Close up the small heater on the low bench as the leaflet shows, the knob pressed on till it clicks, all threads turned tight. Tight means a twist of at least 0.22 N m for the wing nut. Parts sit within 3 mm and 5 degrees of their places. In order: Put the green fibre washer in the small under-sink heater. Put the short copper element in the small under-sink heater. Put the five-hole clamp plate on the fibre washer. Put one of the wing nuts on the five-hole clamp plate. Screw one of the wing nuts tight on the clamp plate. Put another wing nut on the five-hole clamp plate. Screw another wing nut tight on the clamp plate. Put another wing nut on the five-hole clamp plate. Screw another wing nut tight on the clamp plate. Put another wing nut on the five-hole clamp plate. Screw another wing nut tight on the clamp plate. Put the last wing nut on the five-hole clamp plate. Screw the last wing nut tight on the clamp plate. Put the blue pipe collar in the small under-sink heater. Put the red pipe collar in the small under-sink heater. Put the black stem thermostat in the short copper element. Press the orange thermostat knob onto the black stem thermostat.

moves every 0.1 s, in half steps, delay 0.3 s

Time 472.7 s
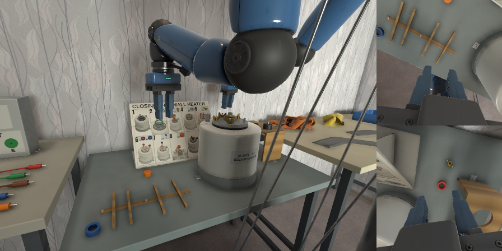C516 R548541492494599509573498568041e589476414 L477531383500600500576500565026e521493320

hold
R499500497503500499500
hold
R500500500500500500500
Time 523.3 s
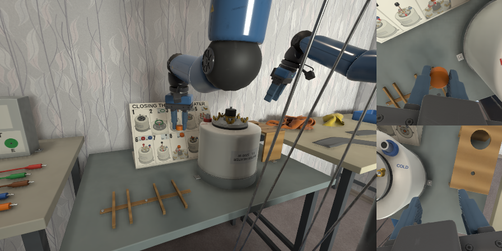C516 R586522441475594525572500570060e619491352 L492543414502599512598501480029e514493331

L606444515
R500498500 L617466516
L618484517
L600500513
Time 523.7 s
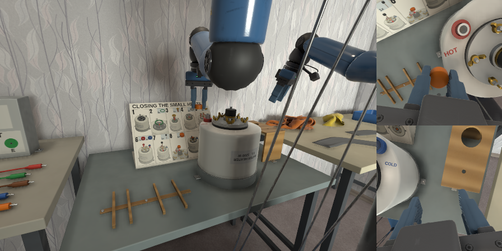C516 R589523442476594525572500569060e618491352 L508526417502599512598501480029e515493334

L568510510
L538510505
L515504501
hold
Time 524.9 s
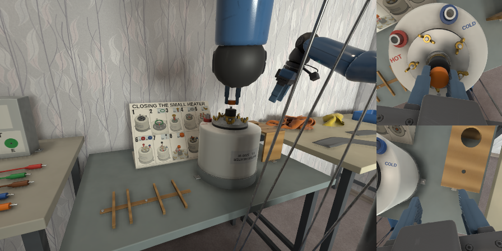C516 R589522442476594525572500569060e618491353 L537524421502599512598500480029e519492340

L500510500
L500510500
L500510500
L500510500
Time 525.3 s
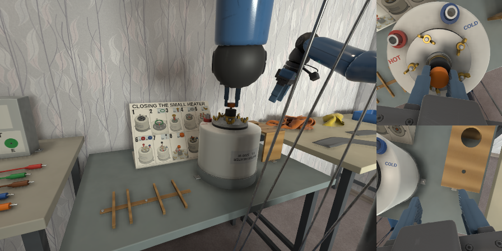C516 R589522442476594525572500569060e618491353 L537526421503599512598500480029e519492339

L500510500
L500514500
L500520500
L500524500
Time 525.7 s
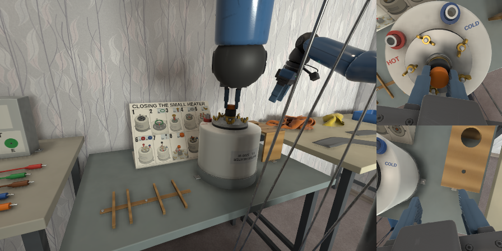C516 R589522442476594525572500569060e618491353 L537528421503599512598500480029e518492339

L500526500
hold
L500524500498500499500
hold
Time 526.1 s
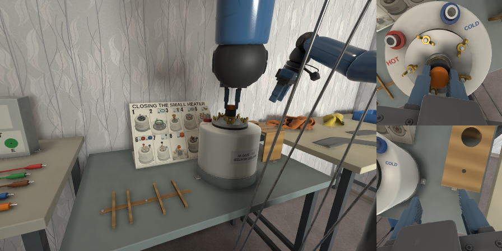C516 R589522442476594526572499569060e618491352 L537528421502599513598500480029e518492339

hold
L500512500
L500500500497500501521
L500498500
hold
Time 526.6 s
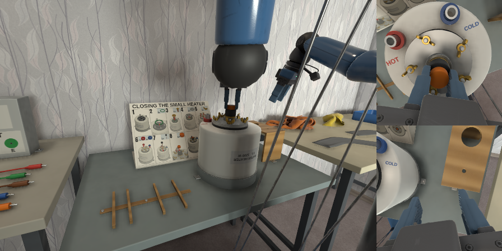C516 R589522442476594526572499569060e618491352 L537528421503599513598500480029e518492338

hold
hold
hold
L500496500
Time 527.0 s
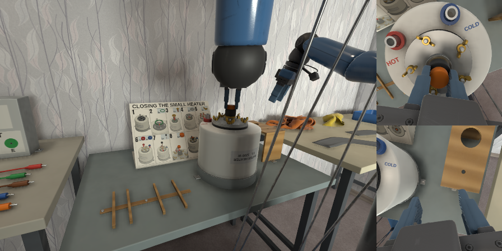C516 R589523442476594525572500569060e618492353 L537528421502599512598500480034e518492339

L500482500
L500462496503500499500
L503440479512500495500
L505426462520500493500
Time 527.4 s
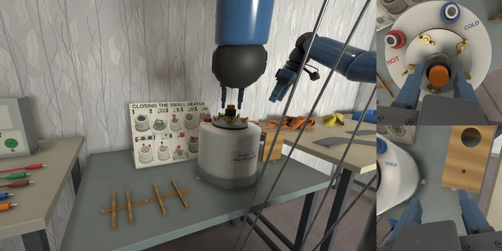C516 R589522442476594525572500569060e618491353 L537528420502599512598500480050e518492339

L506424451524500493500
L507428449525500491500
L505444462520500493500
L504464477514500496500
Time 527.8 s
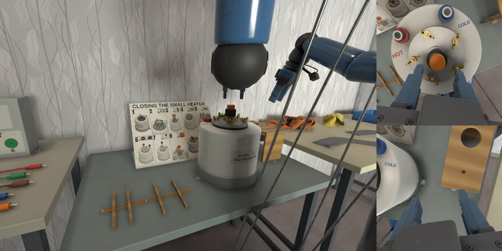C516 R589523442476594525572500569060e618491353 L537515416505598520598499480050e517493334

L503484490
L501496498503500499500
hold
hold
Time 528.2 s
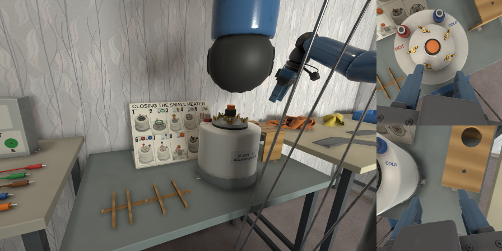C516 R589522442476594525572500569060e618491353 L539503408510593535598497480050e515493323

hold
hold
hold
hold
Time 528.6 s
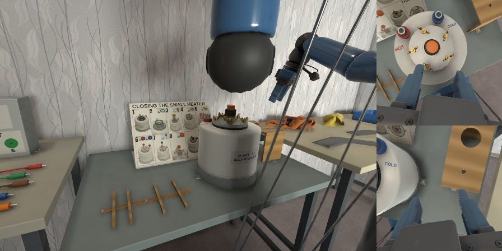C516 R589522442476594525572500569060e618491353 L539502407510592537598497480050e514493322

hold
hold
hold
hold
hold
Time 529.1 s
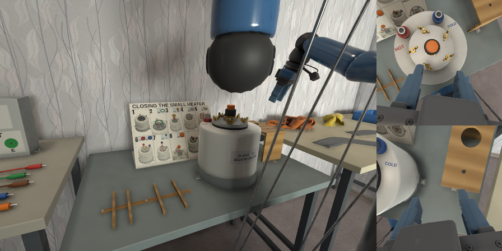C516 R589522442476594525572500569060e618491353 L539502407510593537598497480050e514493322

hold
hold
hold
hold
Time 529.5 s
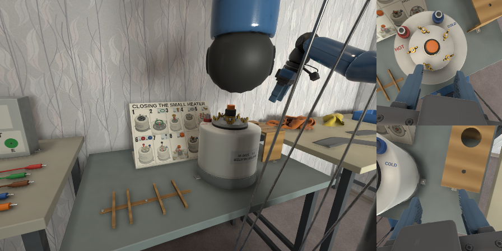C516 R589522442476594525572500569060e618491353 L539502407510592537598497480050e514493322

hold
hold
hold
hold
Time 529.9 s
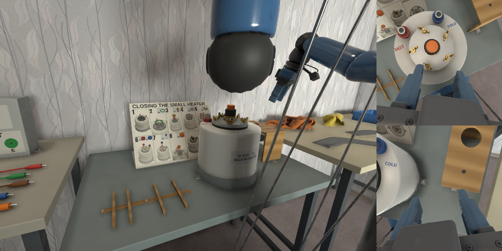C516 R589522442476594525572500569060e618491353 L539502407510593537598497480050e514493322

done
